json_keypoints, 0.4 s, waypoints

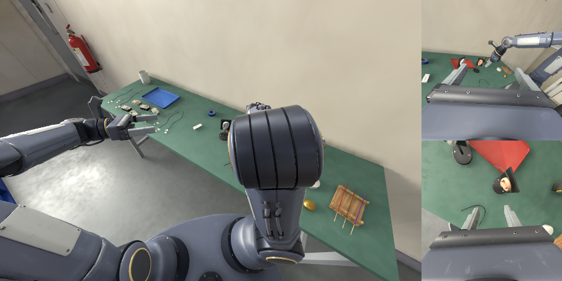R 424 -276 160, 24 -16 -96, -6 -99 15, 57. L 440 111 338, 5 -100 -7, -93 -7 35, 110. Camera 48 -15 675, 63 -13 -77, -20 -98 0
{"right": {"points": [395.5, -256.3, 275.1, 426.7, -238.2, 154.4, 422.1, -313.7, 166.2]}, "left": {"points": [434.5, 230.8, 346.2, 379.8, 106.7, 361.0, 501.0, 115.8, 314.9]}}

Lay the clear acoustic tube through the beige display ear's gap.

{"right": {"points": [398.0, -226.2, 295.3, 428.9, -206.4, 174.3, 424.3, -285.0, 186.4]}, "left": {"points": [434.5, 231.3, 346.1, 379.9, 107.1, 360.7, 501.1, 116.4, 314.7]}}
